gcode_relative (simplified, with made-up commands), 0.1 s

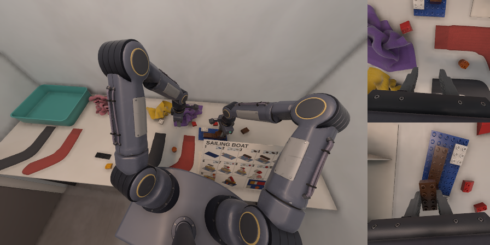R 488 -58 88, 0 -1 -100, 85 53 0, 31. L 443 200 142, 0 0 -100, -98 -21 0, 44. Base. Head 20 57. Camera 40 25 808, 51 19 -84, 35 -94 0

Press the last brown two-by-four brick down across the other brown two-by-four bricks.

T1 G91 G1 X-0.2 Y11.2 Z-4.1 A-0.1 B0.0 C-4.4 S0.3
